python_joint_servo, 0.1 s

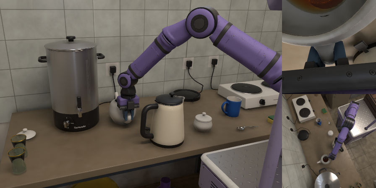R joints -44 54 -1 82 2 44 42, 753 425 69, -1 0 -100, 1 -100 0, 18. Camera -310 763 611, 87 -33 -36, -35 -94 2
arm.servo_j([-0.773, 0.948, -0.024, 1.430, 0.031, 0.770, 0.728])
arm.gripper.move(0.018)

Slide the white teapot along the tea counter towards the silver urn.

arm.servo_j([-0.828, 0.939, -0.027, 1.450, 0.033, 0.763, 0.772])
arm.gripper.move(0.000)
